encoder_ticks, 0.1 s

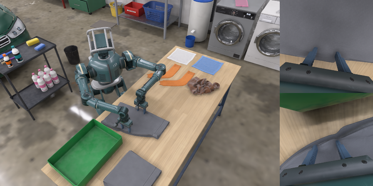R joints 90 8 -97 56 -87 83 -74, 578 -43 21, 1 0 -100, -85 -53 -1, 56. L joints 92 38 -99 102 90 -82 5, 455 143 18, 0 -1 -100, -85 -52 1, 55. Torso joints 288. Base. Camera 1529 -287 1350, -67 27 -69, 41 91 -4
3069,2135,943,2680,1063,2998,1207,56,3091,2477,923,3206,3072,1119,2110,55,288,0,0,2048

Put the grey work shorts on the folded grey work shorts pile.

3068,2134,942,2678,1063,2997,1206,56,3087,2476,921,3203,3069,1122,2109,55,288,0,0,2048
